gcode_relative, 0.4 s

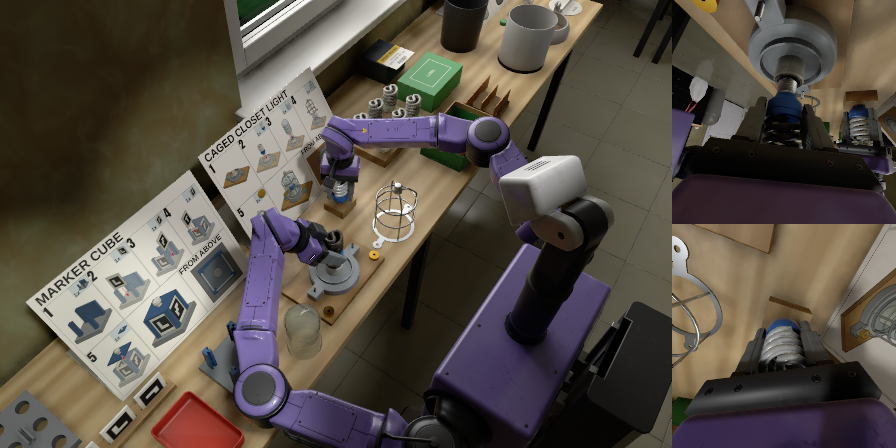R 621 -245 54, 0 0 -100, 86 51 0, 45. L 494 -54 111, -31 -59 -74, 88 -47 0, 48. Base. Camera 28 540 1153, 38 -49 -78, -79 -61 -1

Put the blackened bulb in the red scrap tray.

T1 G91 G1 X0.2 Y0.0 Z4.9 A0.0 B0.0 C0.0 S38.8
T2 G91 G1 X-3.1 Y36.0 Z67.9 A2.0 B-1.8 C-1.5 S42.3
